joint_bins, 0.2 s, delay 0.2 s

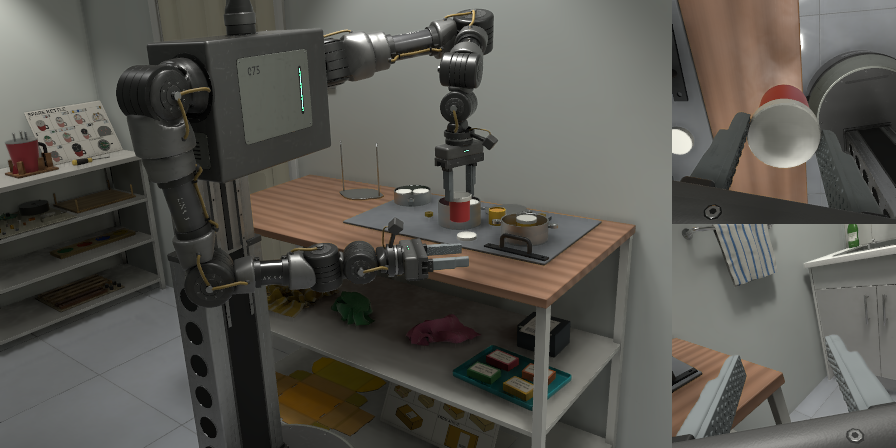R joints -1 -5 -46 92 9 -4 -5, 476 136 932, 80 61 0, 61 -80 0, 64. L joints 103 53 -116 134 -74 -5 -35, 382 332 1003, 0 1 -100, -39 -92 -1, 53. Torso joints 827. Base. Camera 1044 -1014 1438, -58 75 -32, 80 59 -7

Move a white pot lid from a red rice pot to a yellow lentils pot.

128 128 128 130 128 127 128 148 136 95 124 112 139 138 118 95 126 128 128 128
